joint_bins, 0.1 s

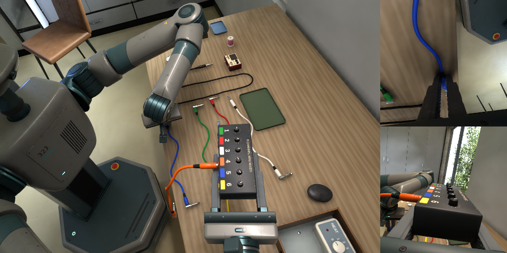R joints 93 19 -75 51 -11 79 -77, 696 38 1079, -34 94 0, 94 34 2, 70. L joints 109 42 -106 137 115 -100 39, 344 267 776, -28 37 -88, -80 -60 0, 11. Torso joints 454. Camera 777 -232 1601, -33 50 -80, 91 38 -14

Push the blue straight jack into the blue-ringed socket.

128 128 128 128 128 128 128 120 131 127 130 126 133 126 127 1 128
